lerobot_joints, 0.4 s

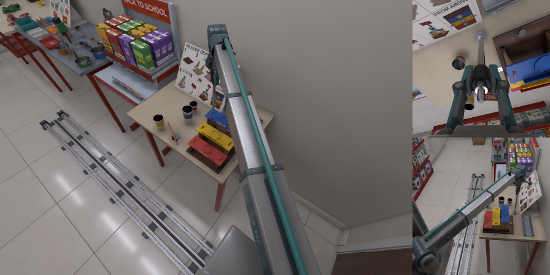R joints -49 99 219 221 0 -99 -112, 631 672 1068, 0 0 -100, -32 -95 0, 25. Torso joints 658. Base. Camera 11 216 1638, 45 37 -81, 64 -77 0
{"j1.pos": -49.1, "j2.pos": 99.4, "j3.pos": 218.8, "j4.pos": 221.1, "j5.pos": 0.1, "j6.pos": -99.3, "j7.pos": -112.2, "grip.pos": 26, "t1.pos": 658.1, "forward.pos": 0.0, "left.pos": 0.0, "turn_left.pos": 0.0}

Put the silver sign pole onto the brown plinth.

{"j1.pos": -49.1, "j2.pos": 100.1, "j3.pos": 219.8, "j4.pos": 222.2, "j5.pos": 0.1, "j6.pos": -100.0, "j7.pos": -112.2, "grip.pos": 0, "t1.pos": 658.2, "forward.pos": 0.0, "left.pos": 0.1, "turn_left.pos": 0.0}
